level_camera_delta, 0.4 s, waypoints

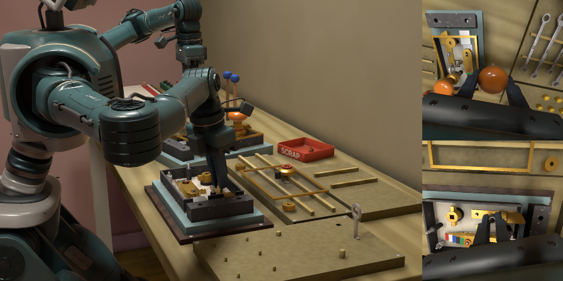R 4 416 1161, 15 98 10, 56 0 -83, 12. L -65 312 1610, 0 100 0, -32 0 95, 51. Base. Camera 460, -1 27 96, 100 3 0

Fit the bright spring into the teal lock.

R500512500500501501488 L500499499500502500490 B500500500
